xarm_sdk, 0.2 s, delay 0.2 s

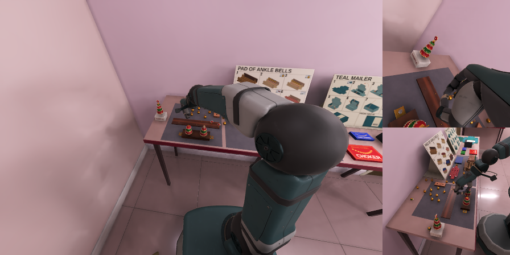R 565 207 120, 7 3 -100, 93 35 7, 0, tips 18 35 106, 19 56 108, 6 44 66. Base. Camera 21 173 579, 70 0 -71, 0 -100 0
arm.set_servo_cartesian([565.0, 206.6, 120.2, 175.7, 0.0, 110.7])
arm.set_gripper_position(3)
arm.move_thumb(17.7, 34.8, 106.2)
arm.move_index(18.6, 55.8, 108.0)
arm.move_middle(6.5, 44.4, 66.4)
base.move(0.0, 0.0, 0.0)

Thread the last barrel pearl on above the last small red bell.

arm.set_servo_cartesian([528.5, 188.8, 114.5, 176.0, -0.1, 110.4])
arm.set_gripper_position(0)
arm.move_thumb(17.8, 37.2, 104.9)
arm.move_index(18.6, 53.1, 106.7)
arm.move_middle(6.5, 44.4, 66.3)
